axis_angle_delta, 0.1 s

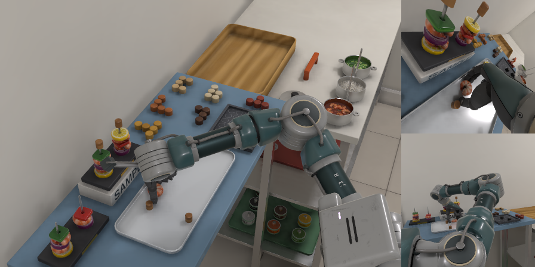R 606 -170 19, 0 0 -100, 56 -83 0, 47, tips 15 16 124, 24 78 126, 7 78 125, -10 40 66, -21 39 60. Base. Camera 27 513 957, 42 -64 -65, -83 -55 0

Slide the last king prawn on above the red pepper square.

position: 0.0 0.0 -0.2; gripper: 4.7; thumb: 0.0 0.0 0.0; index: 0.0 0.0 0.0; middle: -0.1 0.0 0.0; ring: 0.0 0.0 0.0; little: 0.0 0.0 0.0
base: 0.0 0.0 0.0
